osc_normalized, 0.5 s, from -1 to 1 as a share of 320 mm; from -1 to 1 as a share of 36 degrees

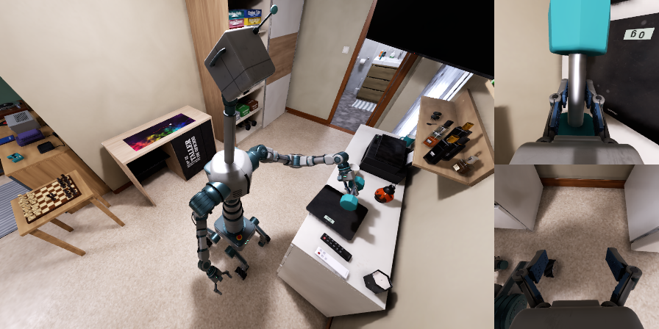R 247 -361 448, 73 6 -68, 9 -100 1, 96. L 625 393 982, 67 -33 -66, -70 -1 -71, 27. Base. Camera 480 -432 1789, -43 56 -71, 79 61 0

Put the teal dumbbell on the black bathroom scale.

[0.000, 0.000, 0.000, 0.000, 0.000, 0.000, -1.00, 0.032, -0.001, -0.075, 0.004, 0.003, -0.060, 1.00, 0.000, 0.000, 0.001]
